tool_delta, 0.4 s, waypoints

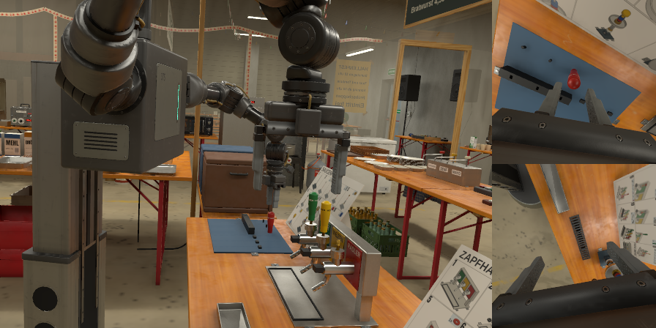R 86 117 623, 0 100 0, 100 0 8, 110. L 130 391 1618, 0 100 0, 39 0 -92, 42. Base. Camera 1287, 1 15 99, 100 -7 0

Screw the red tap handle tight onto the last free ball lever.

R500500500 L499500555 B500500500
